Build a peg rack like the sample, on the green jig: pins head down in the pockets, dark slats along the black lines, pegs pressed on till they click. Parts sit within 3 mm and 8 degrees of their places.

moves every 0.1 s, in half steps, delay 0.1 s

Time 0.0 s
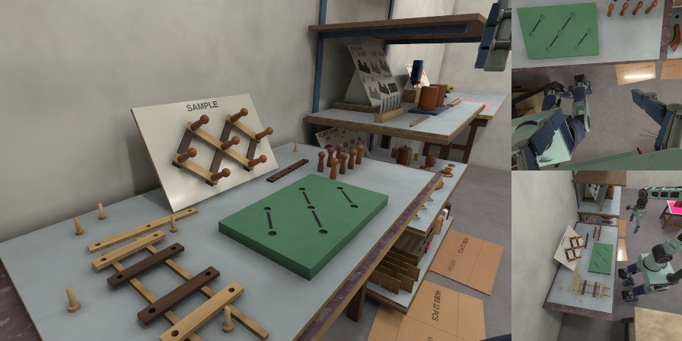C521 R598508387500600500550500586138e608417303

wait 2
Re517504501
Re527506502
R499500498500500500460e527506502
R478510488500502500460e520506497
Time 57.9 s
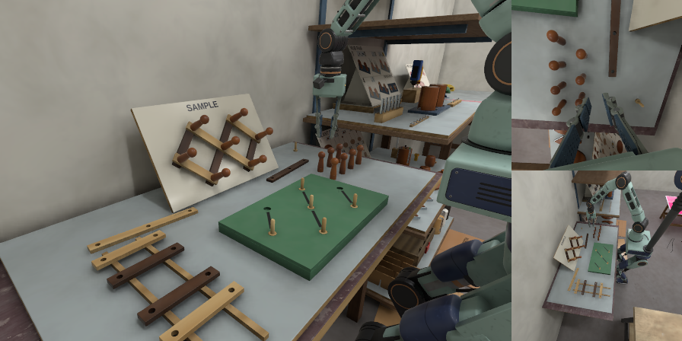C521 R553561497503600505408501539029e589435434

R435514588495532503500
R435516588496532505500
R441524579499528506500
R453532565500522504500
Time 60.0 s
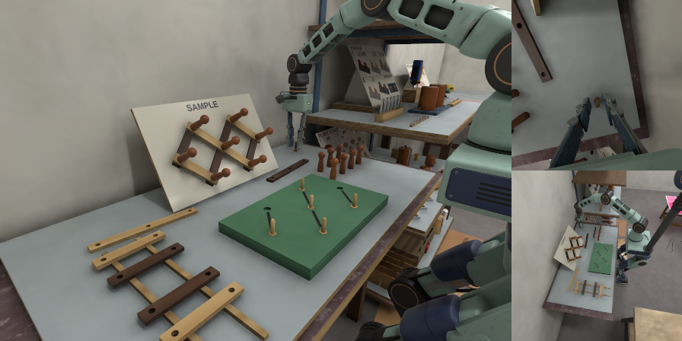C521 R533578523500600500425500567026e574470456

hold
hold
hold
R500488493500502500500
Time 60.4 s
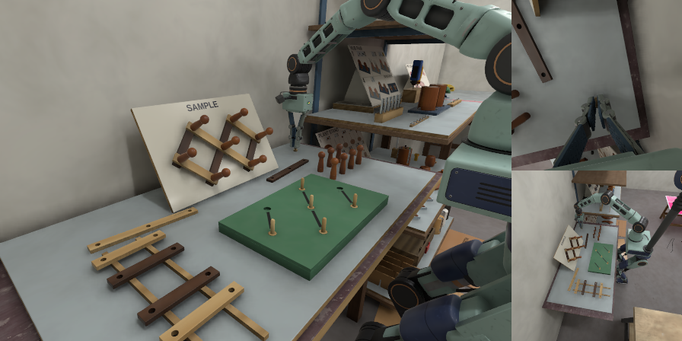C521 R533578523500600500426500567006e574470456

R503464479500506500500
R508450453500516500500
R515452422500526500500
R517460402500530500500
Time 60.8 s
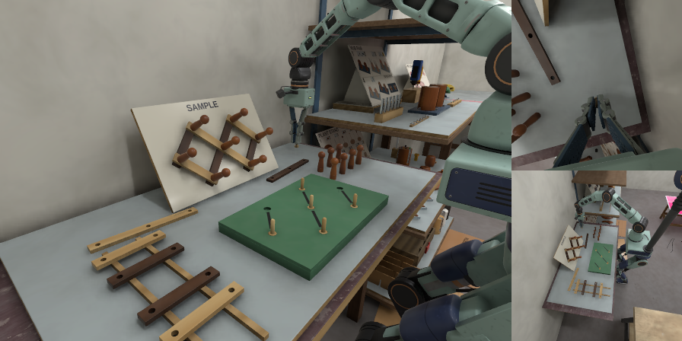C521 R534572517499600500430500571006e575462452

R518466397497530499500
R519472394496532498500
R519476394496532498500
R519476394499532498500
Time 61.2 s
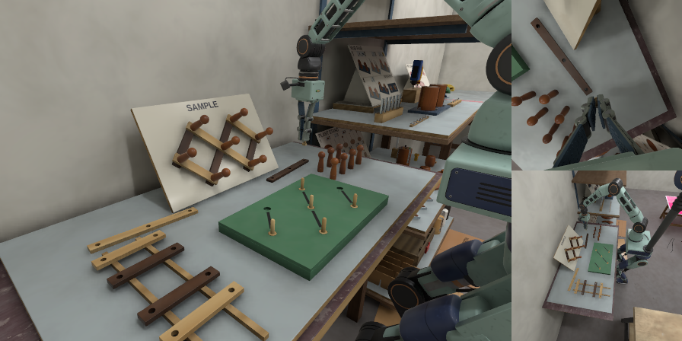C521 R538564495499600501448499585006e578443437

R517474392499532498500
R517474395497532499500
R517476395497532499500
R517476392497532499500
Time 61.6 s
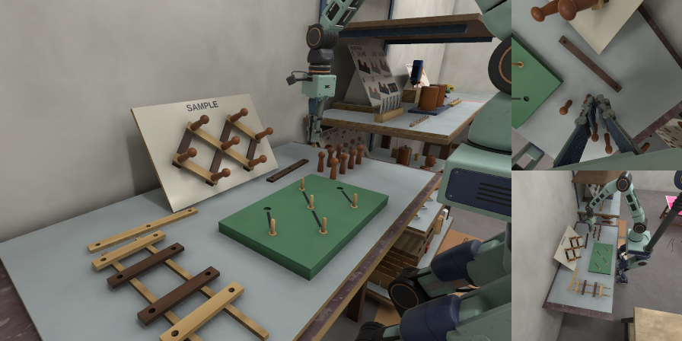C521 R541559472499600501470499595006e581430421

R517474392497532499500
R517476392497532499500
R517478392499532498500
R517486392498532497500
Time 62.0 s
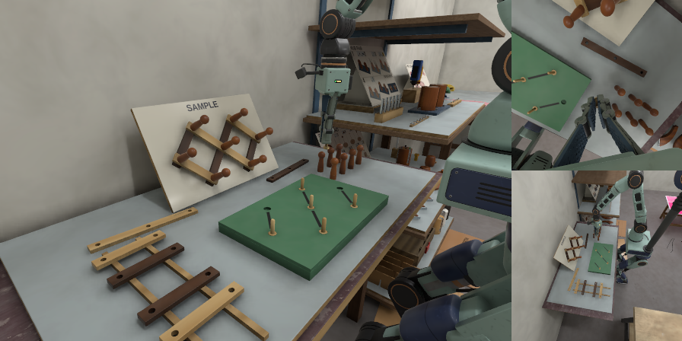C521 R545554449499600501494499600006e588421405

R517498392497532499500
R514528413497526499500
R511564441497518499500
R505580471497510499500
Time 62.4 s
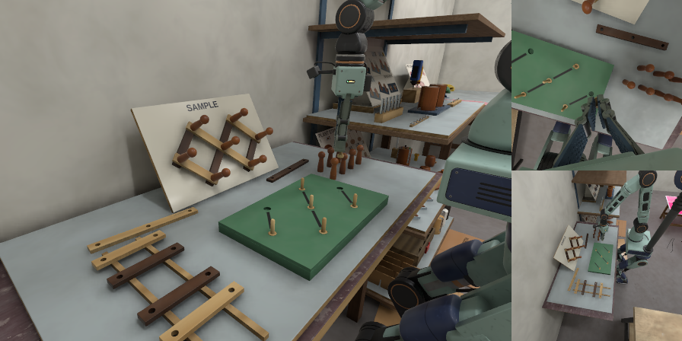C521 R549554427499600502516499599006e594417394

R503570489
R501546497
R500526500
R498512501
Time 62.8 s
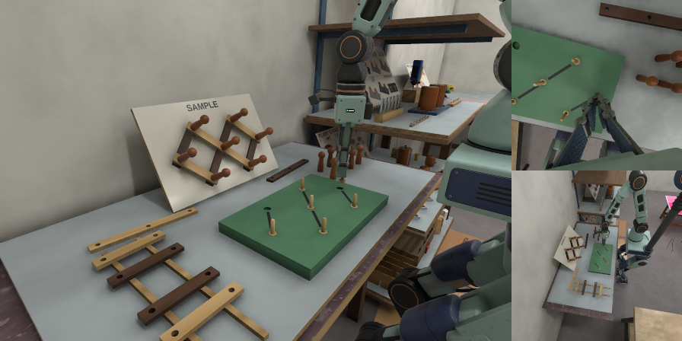C521 R549569423500600500521500598006e583422400

R500506500
hold
hold
hold
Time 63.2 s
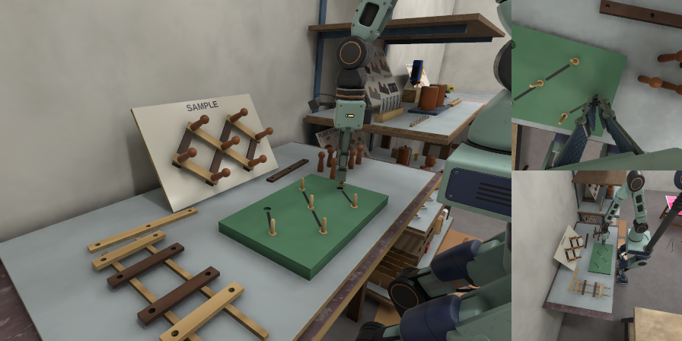C521 R549571423500600500520500598006e581422402

R497504502
R496510505
R496512505
R498510501
R500510500
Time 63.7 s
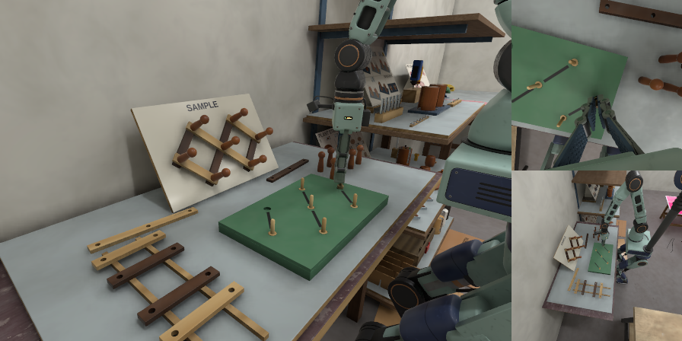C521 R549572424500600500520500598006e580423403

R500510500
hold
hold
R500500500500500500529
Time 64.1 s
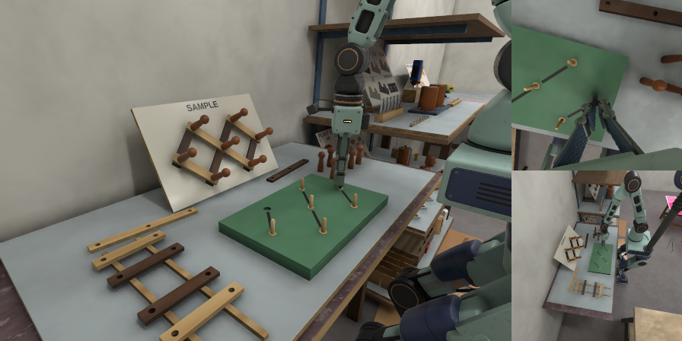C521 R549574424500600500520500598006e578424404

hold
hold
hold
hold
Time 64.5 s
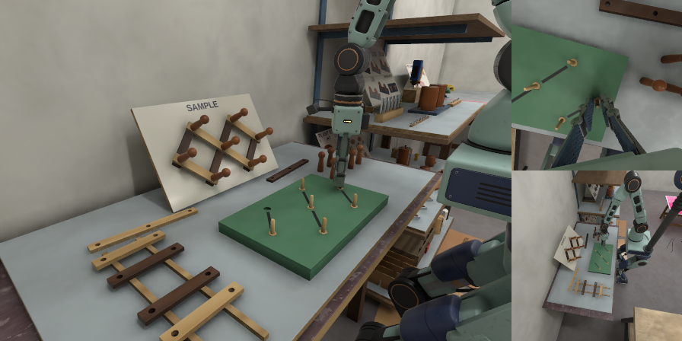C521 R549574424500600500520500598024e578424404

hold
R500496500
R500472500
R498446497
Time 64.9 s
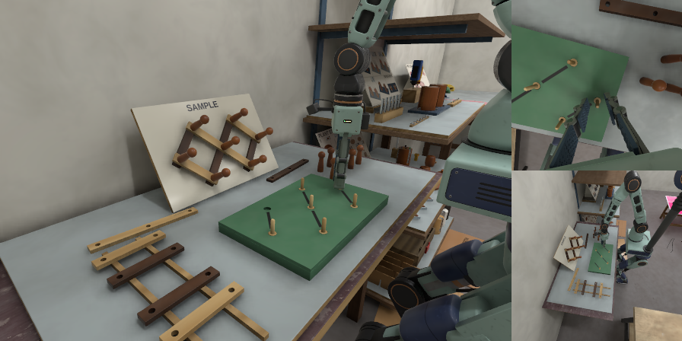C521 R549574424500600500520500598036e578424404

R490436488500508500500
R479444478500518500500
R466462465500528500500
R458480456501534502500
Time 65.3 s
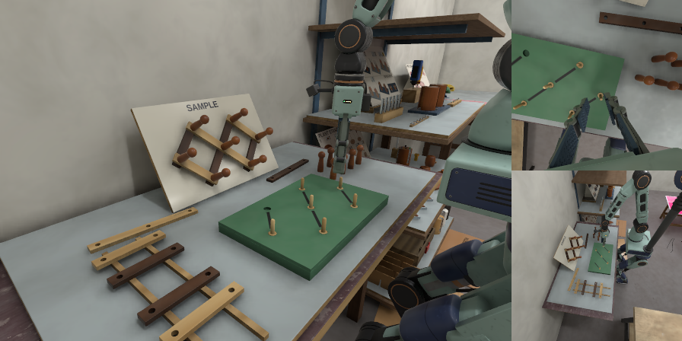C521 R546562422499600501527500596036e588419396

R455492450501538502500
R455498450499538503500
R455504450499538503500
R455506450499538503500
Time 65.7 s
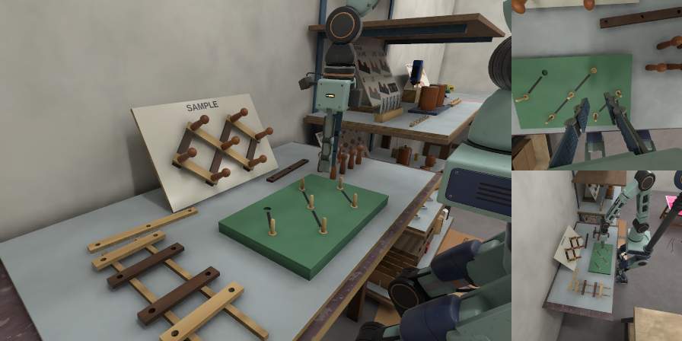C521 R537559412499600502551499586036e586419391

R455506450499538503500
R456506452501536502500
R455506450501536502500
R455508450501538502500
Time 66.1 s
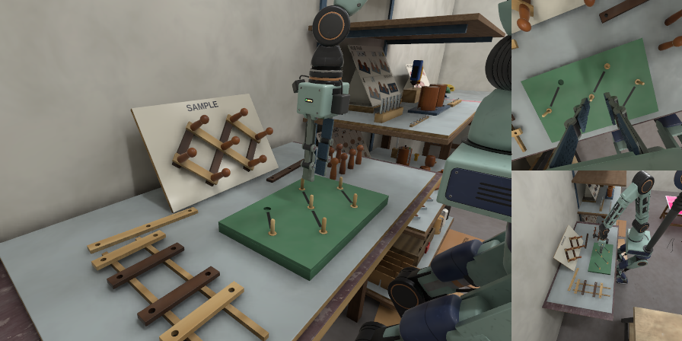C521 R527560401498600503573499568036e580421387

R456508452499538503500
R455506450499536503500
R455506450501536502500
R455506450501538502500
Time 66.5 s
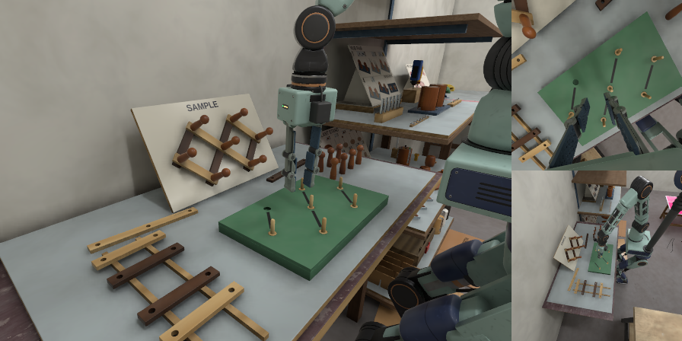C521 R517562391498600505589500545036e573424381

R456508452501536502500
R455506450501536502500
R456506449503538501500
R455506450503538501500
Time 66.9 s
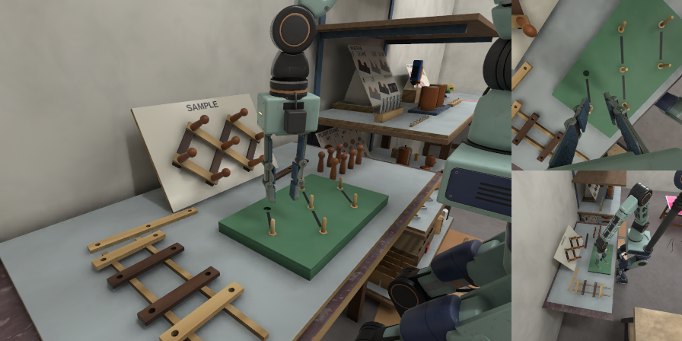C521 R508563380499600506598499519036e566428373

R455508450501536502500
R456508452501536502500
R458508451501536502500
R455506450503536501500
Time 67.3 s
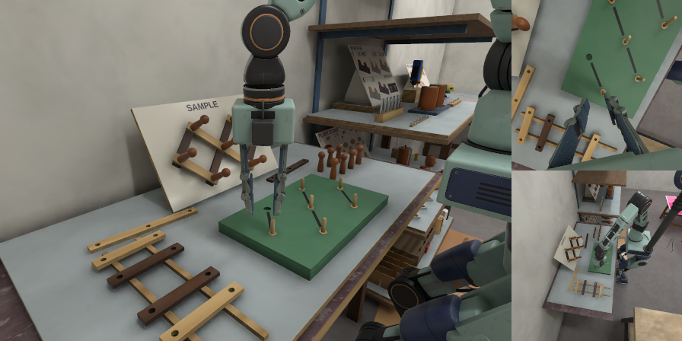C521 R498564369501600508600499491036e559434365

R455506450503538501500
R455508450500536500500
R456510452500536500500
R456510452503536501500
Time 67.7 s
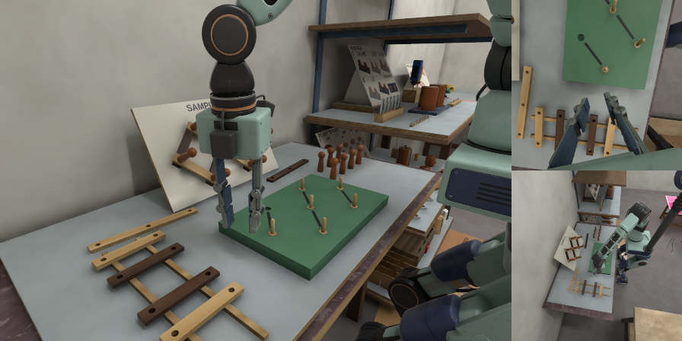C521 R488566359504600509593499463036e553442356

R456514449503536501500
R460518454500534500500
R470526467500526500500
R482532478500516500500
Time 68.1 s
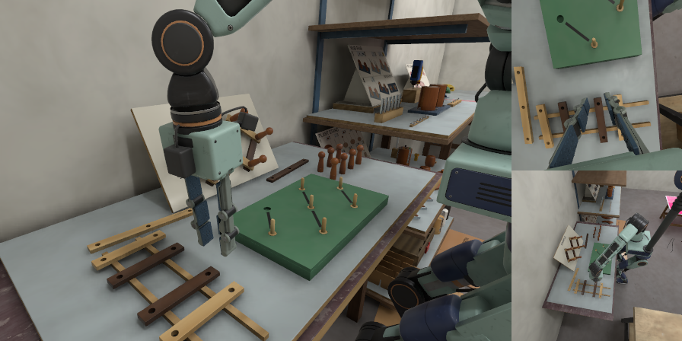C521 R479569349507599509580500440036e547452349

R491528489499508503500
R496516498
R500506500
R500504500
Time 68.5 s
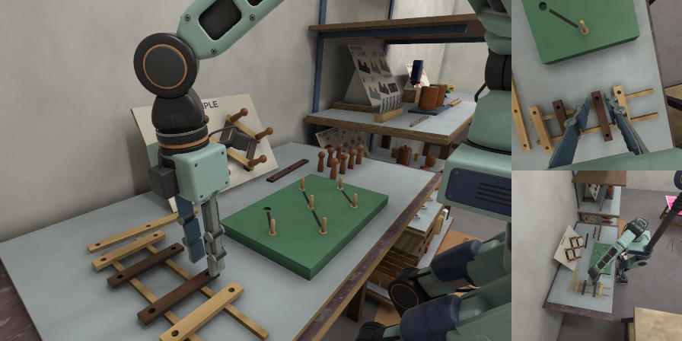C521 R476574346507599508575500433036e544457347

hold
hold
hold
R503514505
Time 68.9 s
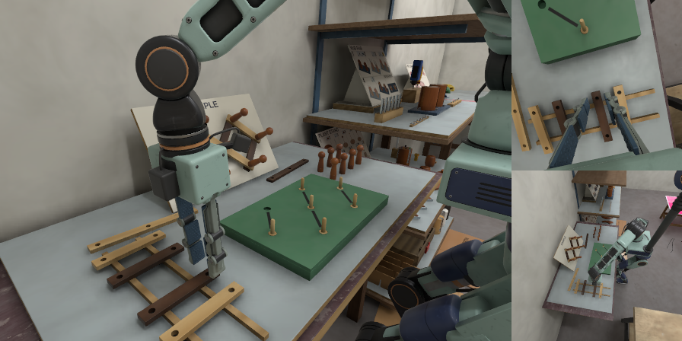C521 R476574346507599508575500434036e544457347

R505528508
R504526507501502497500
R502514503
R500506500500500500500
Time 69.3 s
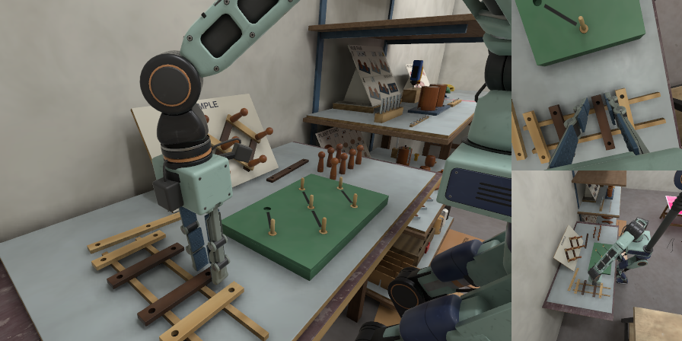C521 R477579347508599508574499433036e542459347

hold
hold
hold
R500500500500500500464
hold
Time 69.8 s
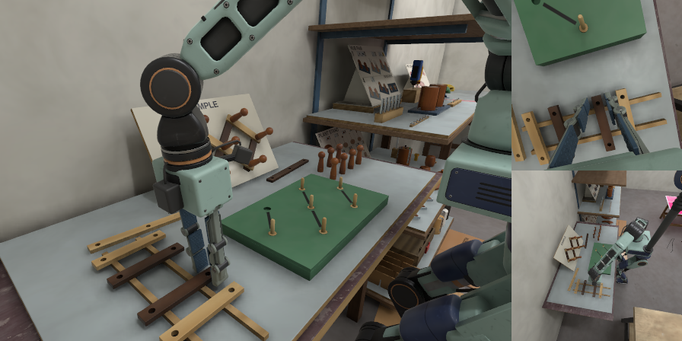C521 R477579347508599508574500433036e542460347

hold
hold
hold
hold
